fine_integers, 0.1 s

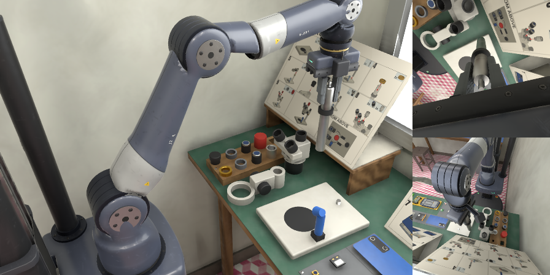R 614 -8 300, 0 0 -100, 98 -20 0, 25. Base. Camera -2 -611 766, 34 75 -57, 89 -45 -6
61441,-823,29993,24368,19812,62,2453,0,0,0

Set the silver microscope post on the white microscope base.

61103,-5350,27692,23429,20902,61,0,8,2,-5
